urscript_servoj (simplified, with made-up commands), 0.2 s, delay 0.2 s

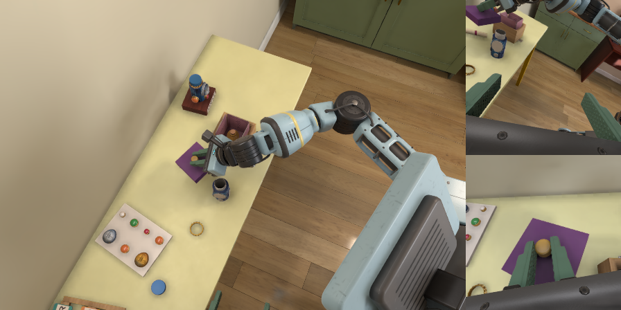R joints 123 41 -90 87 -126 56 49, 740 -236 148, 76 6 -65, 12 -99 4, 20. L joints 81 41 -26 111 -68 73 -23, 481 111 231, 0 -93 -36, -98 -7 19, 110. Torso joints 337. Camera 466 135 1179, 15 -37 -92, -95 -31 -3
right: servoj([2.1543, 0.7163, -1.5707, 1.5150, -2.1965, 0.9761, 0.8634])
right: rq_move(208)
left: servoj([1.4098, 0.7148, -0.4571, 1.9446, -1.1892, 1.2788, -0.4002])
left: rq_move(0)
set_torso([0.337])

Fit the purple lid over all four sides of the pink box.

right: servoj([2.1728, 0.9704, -1.5326, 1.5098, -1.7565, 0.8589, 0.2278])
right: rq_move(231)
left: servoj([1.4118, 0.7147, -0.4570, 1.9444, -1.1890, 1.2795, -0.3997])
